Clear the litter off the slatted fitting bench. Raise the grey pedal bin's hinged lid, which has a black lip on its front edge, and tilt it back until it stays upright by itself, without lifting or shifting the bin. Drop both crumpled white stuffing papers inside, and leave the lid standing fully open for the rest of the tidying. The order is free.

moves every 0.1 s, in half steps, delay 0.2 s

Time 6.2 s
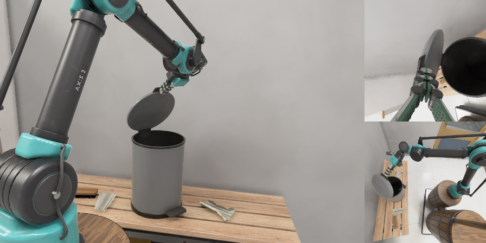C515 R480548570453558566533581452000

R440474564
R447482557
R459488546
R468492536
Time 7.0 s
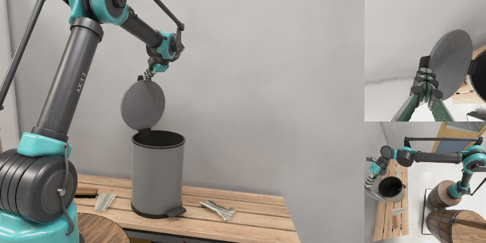C515 R460539594453558567533582453000

hold
hold
R520502478502496494500
R544510456502490489540
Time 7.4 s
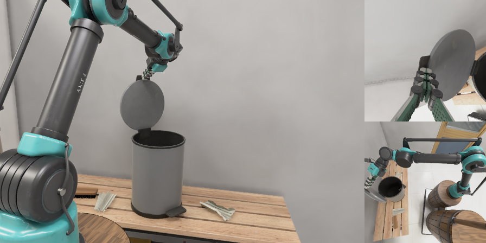C515 R459539596453558567533582453000

R565524445502488483540
R575540446503486479540
R579552450503484479540
R580560458503484479540
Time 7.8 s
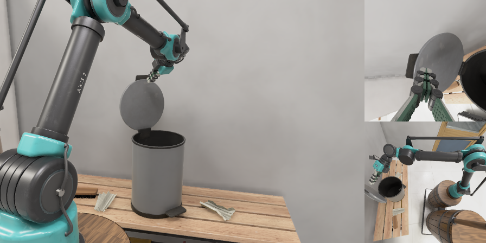C515 R467542588454560565542579456000

R579566466503484479540
R578570470503484479540
R578572473501484477540
R577574477501484477540
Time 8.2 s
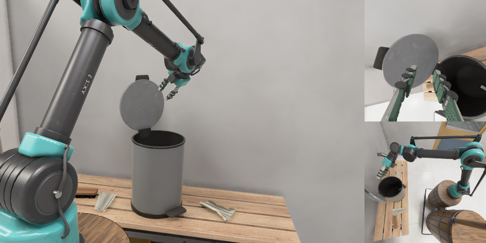C515 R485556579456565562559573465047

R574574480504484477540
R574574480504486477527
R574576480501486477500
R574578480501486477500
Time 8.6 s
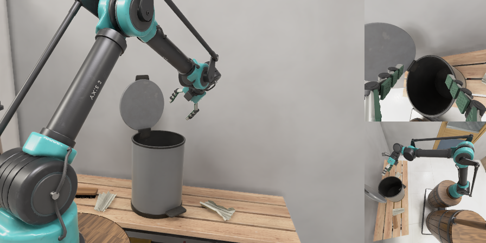C515 R503573574460570559574562476103

R571578480503484479500
R567578479501484477500
R564582479501486477500
R560586478504486477500
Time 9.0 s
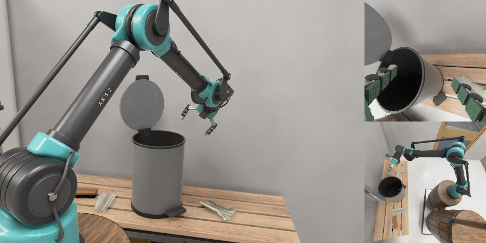C515 R521593569466575556587548489116

R555590480504486477500
R546594482501484477500
R539598484501484477500
R535600485503486479500
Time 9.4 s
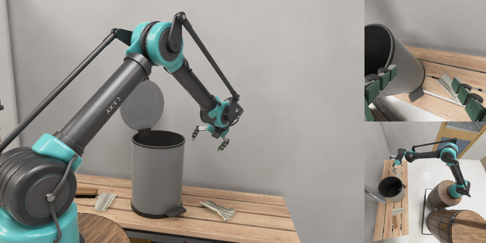C515 R533611565472578556594534499116

R531600490503486479500
R527602494501484477500
R525602496501484477500
R524602497503486479500
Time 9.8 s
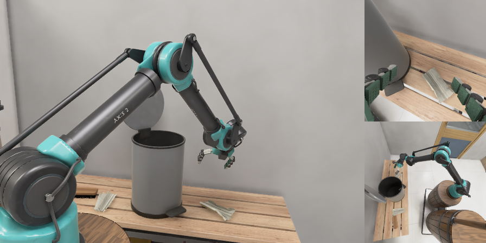C515 R541634562478581555598518511116

R523602499503486479500
R521600503503486479500
R516584503503488481500
R510560504502490486500
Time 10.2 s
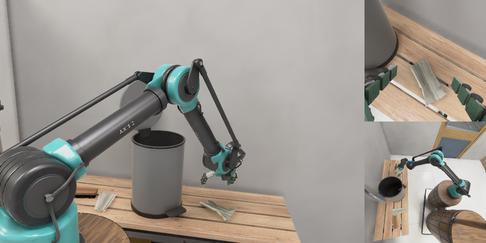C515 R547658562486582555597502523116

R504530501
hold
hold
hold
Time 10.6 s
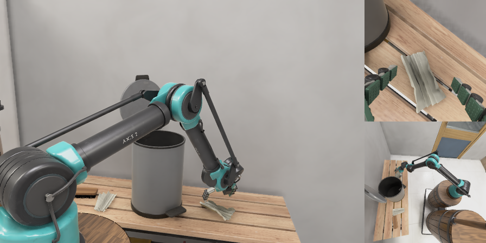C515 R550673562490583555595491530116

R498522506
R497546513
R497554516
R497550513499500499460
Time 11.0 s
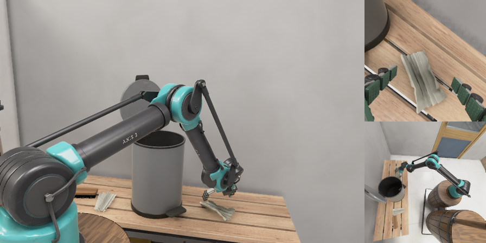C515 R550675563490583555595491530116

R496542510499500499460
R498532506500500500460
R500514500500500500460
R500496494501500499460
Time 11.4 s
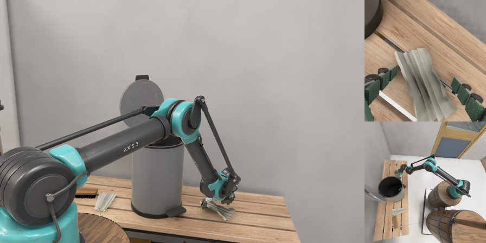C515 R549687566490583555595491530115

R502492494501502499460
R507492493501502496460
R504492493501500496490
R502492494501500496490
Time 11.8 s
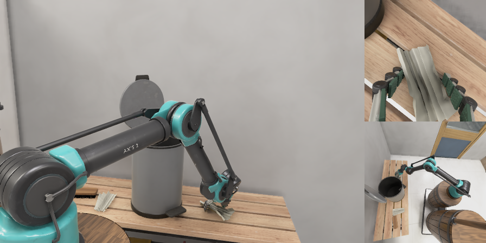C515 R549687565489583555595493530073

R501494496501500496490
R501494496501500499490
R500494497500500500490
R499496499500500500490
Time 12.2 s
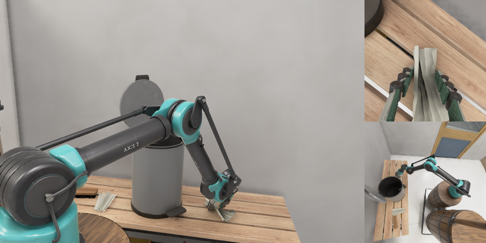C515 R550686564490583555595491530049

R497496500500500500490
R499496499500500500490
R499496499500500500490
R500496500500500500490
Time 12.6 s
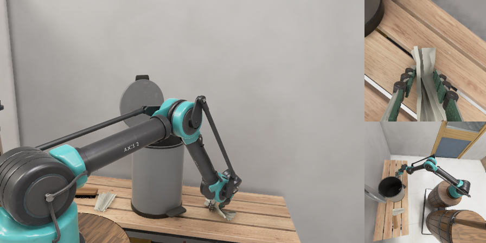C515 R550686564490583555595491530043

R500496500500500500490
R499496499501500499490
R499496499501500499490
R499496499500500500490
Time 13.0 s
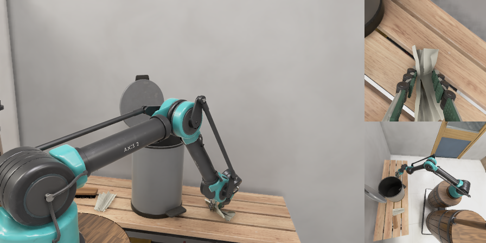C515 R550686564490583555595492530033

R500498500500500500490
R500498500500500500490
R499496499500500500490
R499496499500500500490
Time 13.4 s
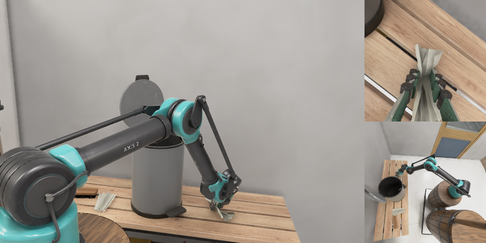C515 R550686564490583555595491530024

R499498499500500500490
R500494500500500500490
R499474499500500500492
R497450500500500500491
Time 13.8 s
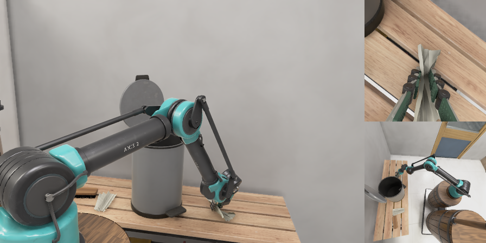C515 R550686564490583555595491530016

R494426500500500500491
R492410501500500500493
R484400500503504500500
R477396501507508501500
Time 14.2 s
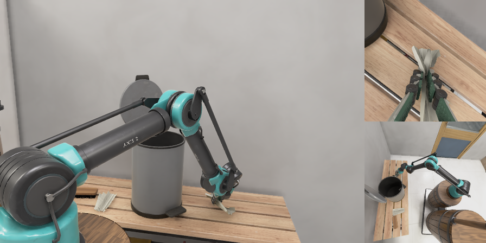C515 R549676564490583555595491530007

R473394503509508502500
R472396502509508502495
R472396502510508504500
R472396502510508504500
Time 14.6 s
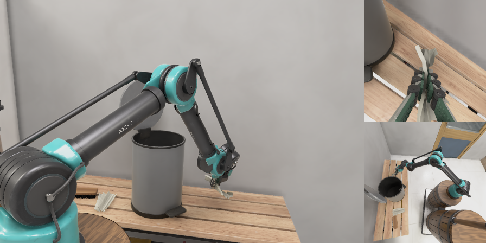C515 R545654564492581558596491526005

R473396503509508502500
R475396504509508502500
R476396503510508504500
R475396502510508504500
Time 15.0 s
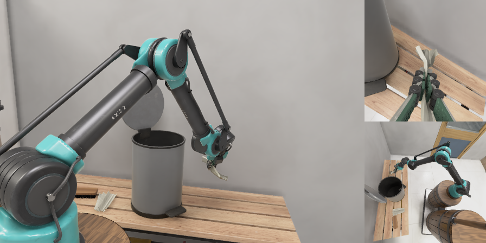C515 R539632565494577564598492519001

R472396502509508502500
R468398503509508502500
R461400505510508504500
R454404507510508504500
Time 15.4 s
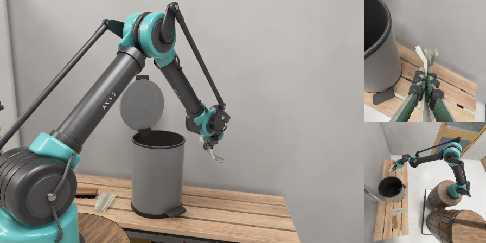C515 R533609565497573568599493512001

R442412508509508502500
R430422507509508502500
R417438509510508504500
R406458513510508504500
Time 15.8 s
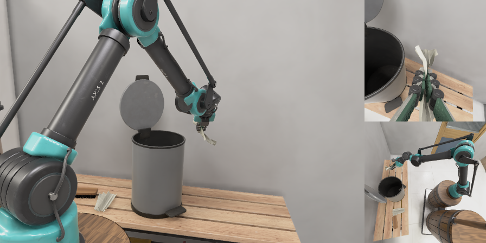C515 R523588567499569573600495506001

R400484513509508502500
R399506512509508502500
R402526512509506502500
R407542508509506502500
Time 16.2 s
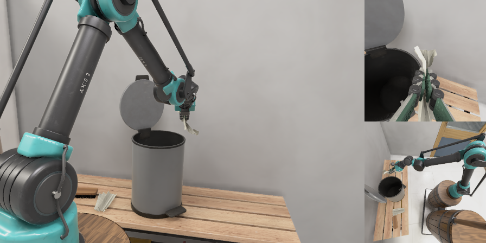C515 R503580569503564577600497499001

R415556508507506504500
R427564507504506504500
R451560504
R472550502
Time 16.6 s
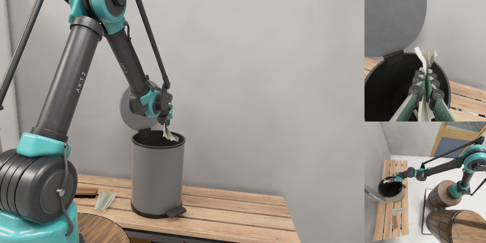C515 R483589572506558581600499493001

R487526499500500500500
R496506499
hold
hold
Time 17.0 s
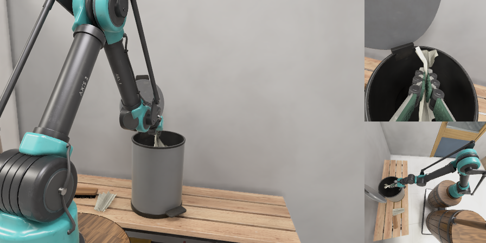C515 R475600573507557582600500491001

hold
R499496499500500500540
R499496499500500500540
R499498499500500500540
R500498500500500500540
R500496500500500500540
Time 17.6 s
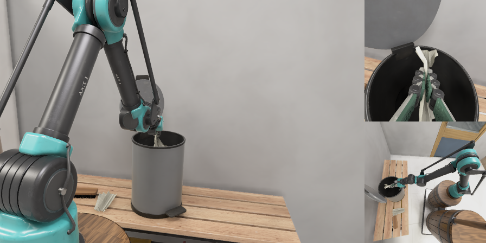C515 R475600573507557582600500492002

R499496499500500500540
R499496499500500500537
R499498499
hold
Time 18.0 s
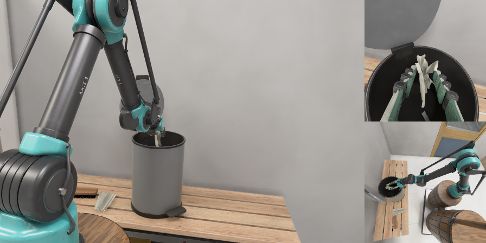C515 R475600573507558582600500492047

hold
hold
hold
hold
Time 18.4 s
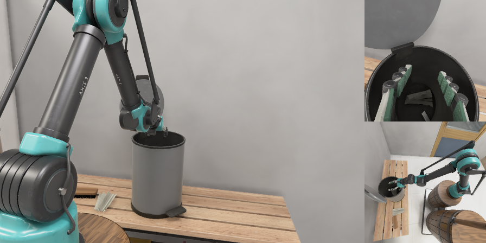C515 R475600573507558581600500492063

hold
hold
hold
hold
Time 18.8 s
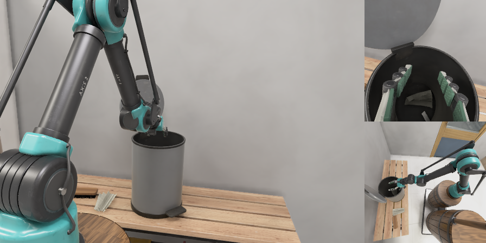C515 R475600573507558581600500492063

R478482486497498500540
R454468470494498500540
R431464460493496499540
R415468457491494498540
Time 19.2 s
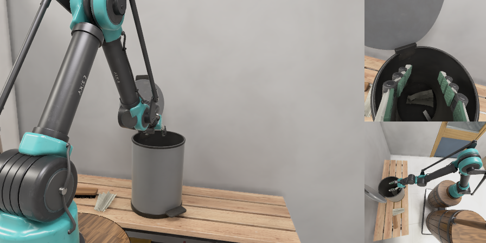C515 R472598571506559581600500493063

R407476457490494499540
R403488459489494501540
R401502463492492501540
R402516466492492501500
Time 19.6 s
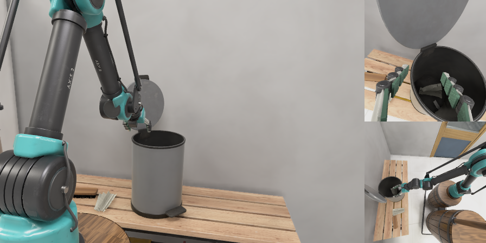C515 R454592562504565576600499496082

R406534473490494499500
R412552481489494501500
R423568490489492501500
R436580497489492501500
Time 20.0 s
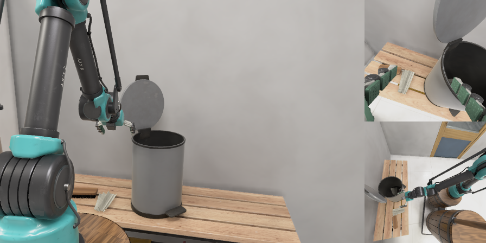C515 R432598555501570572600498501116

R452590506489494501500
R465596512489494501500
R477598520489492501500
R486598522487492499500
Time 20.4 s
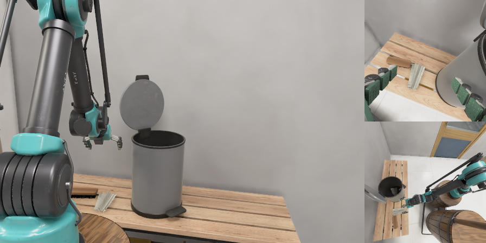C515 R420617555498575566600498506116

R494598524487494499500
R499598526487494499500
R497598524487494499500
R494598522489494501500
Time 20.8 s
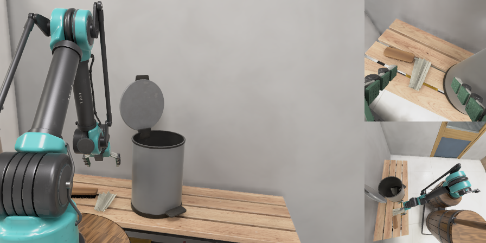C515 R417643562494581559599499512116

R493598520490494499500
R491594519490494499500
R492578515490494499500
R496558510493496499500
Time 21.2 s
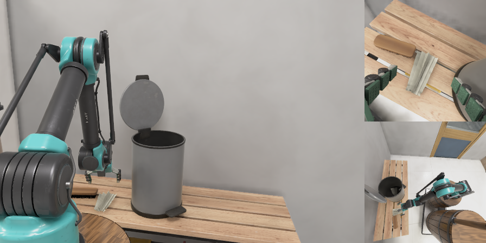C515 R416663566492584553599499516116

R498528506
R499506501
hold
hold
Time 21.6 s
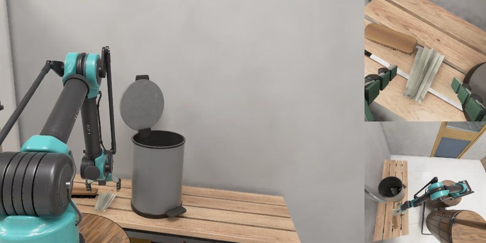C515 R415674568491586550598500518116

R498518511500498500500
R497542524500496500500
R497554524
R497554516500498500460
R496546510500498500460
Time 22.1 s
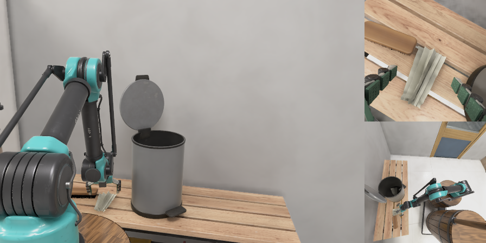C515 R415679571490587549598500520116

R498532506500500500460
R500512500
R501494493500500500460
R501482490500500500460
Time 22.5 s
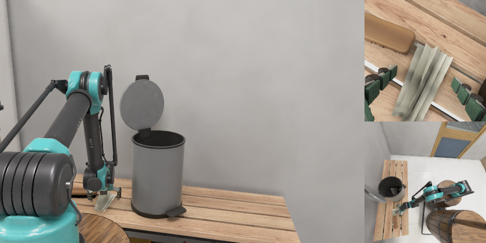C515 R414689574490587549598500520114

R502482491500500500490
R501484493500500500460
R501486493500500500490
R501492496500500500490
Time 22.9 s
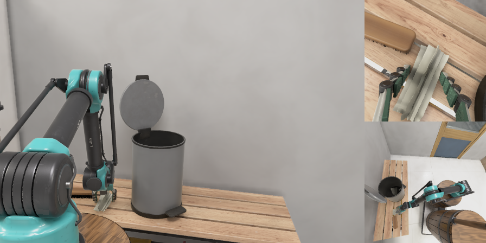C515 R415687572490587549598500520064

R501496499500500500490
hold
R499496499500500500490
R499498499500500500490
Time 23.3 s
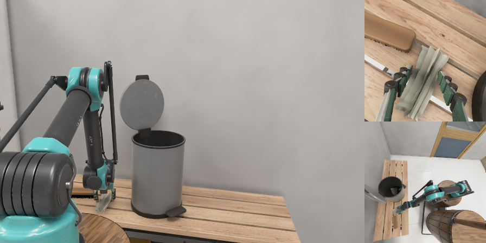C515 R415686571490587549598500520055

R499498499500500500490
hold
hold
R500498500500500500490
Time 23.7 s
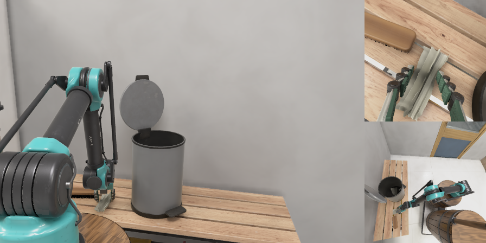C515 R415686571490587549598500520052

R500498500500500500490
R500498500500500500490
R499496499501500499490
hold
R500498500500500500490
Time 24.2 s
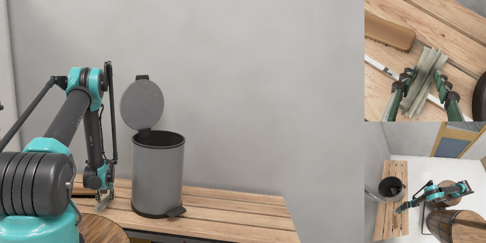C515 R415686571490587549598500520045

R501486499500500500490
R503466497500500500490
R507440493500500500490
R513420485500500500490
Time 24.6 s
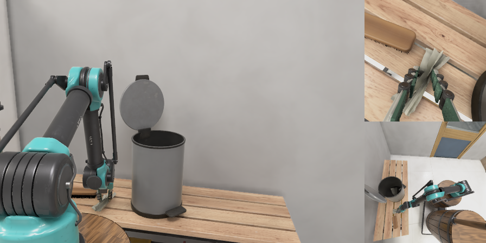C515 R415685571490587549598500520026

R513408477503502500484
R512402471507504501500
R512400468510506501500
R512400468510506501500
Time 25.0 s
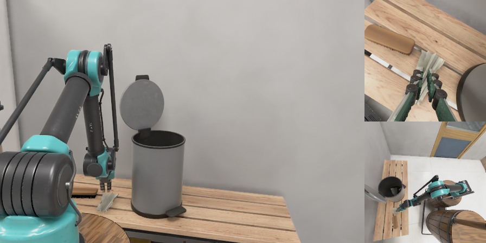C515 R418666568490586550598500520001

R512400468510506501500
R512400468511506499500
R514398469511506499500
R517398472510506501500
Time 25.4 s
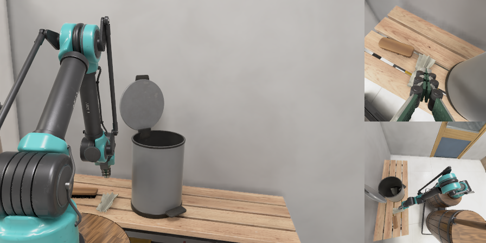C515 R420647561492583555599499516000

R518400473510506501500
R520400475513508501500
R523398477513508501500
R526398480511506499500
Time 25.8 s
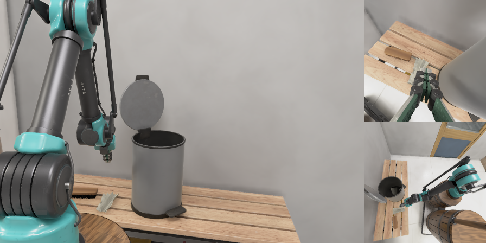C515 R424625555494579561599499511000

R532400485511506499500
R539402489513506501500
R547406496513506501500
R557412502511508499500
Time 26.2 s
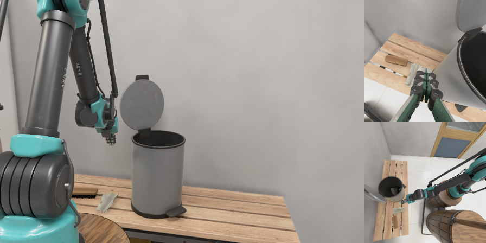C515 R430603551498574567600498506000

R569424513511508499500
R579440525513506501500
R587462534513506501500
R590488543511508499500
